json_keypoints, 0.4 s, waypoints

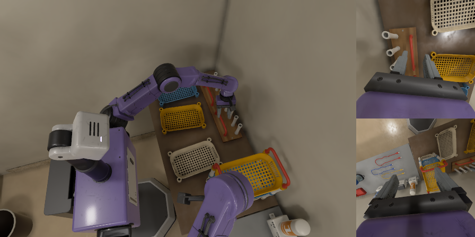R 390 -167 1398, 0 0 -100, 0 100 0, 94. L 600 315 1019, 0 -23 -97, -99 13 -3, 42. Base. Camera 292 -225 2051, 5 47 -88, 99 -15 -2
{"right": {"points": [390.1, -167.2, 1518.3, 390.4, -224.0, 1398.2, 390.2, -110.0, 1398.4]}, "left": {"points": [600.5, 342.8, 1136.0, 569.2, 318.8, 1018.6, 630.7, 311.0, 1020.1]}, "base": [0.0, 0.0, 0.000]}

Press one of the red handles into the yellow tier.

{"right": {"points": [390.1, -167.0, 1518.3, 390.3, -223.9, 1398.3, 390.1, -109.9, 1398.4]}, "left": {"points": [603.8, 370.2, 1068.1, 576.8, 335.7, 952.1, 638.4, 342.8, 952.3]}, "base": [-0.1, 0.0, 0.000]}
